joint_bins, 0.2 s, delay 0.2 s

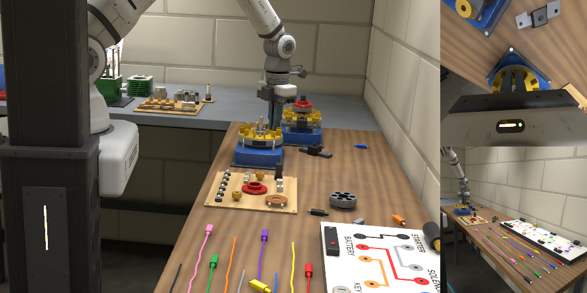R joints 57 43 97 0 40 -4, 368 -479 78, 0 0 -100, -80 -60 0, 7. Torso joints 548. Base. Camera -1195 -299 473, 96 -2 -28, -1 -100 4

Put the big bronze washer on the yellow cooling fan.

128 122 128 128 133 124 29 128 128 128 128
